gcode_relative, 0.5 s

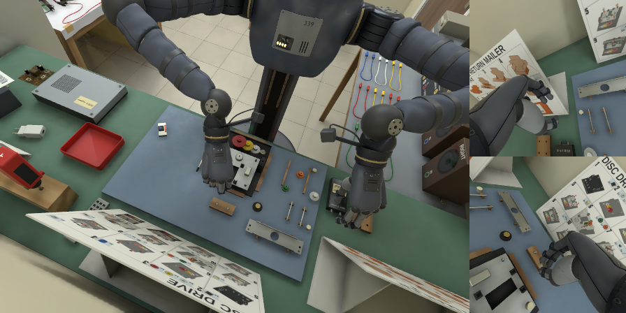R 566 -83 85, 5 2 -100, 92 39 6, 4, tips 15 35 124, 24 55 126, 6 53 126, -10 43 56, -22 42 51. L 579 210 164, 0 1 -100, -97 -25 0, 34, tips 15 -22 124, 24 -71 126, 6 -72 126, -10 -40 66, -21 -39 59. Camera 869 -32 708, -54 -6 -84, -26 96 10

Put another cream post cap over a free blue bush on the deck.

T1 G91 G1 X-39.6 Y57.8 Z-23.8 A0.0 B0.0 C0.0 S0.0
T2 G91 G1 X0.0 Y0.0 Z0.0 A0.0 B0.0 C0.0 S33.9
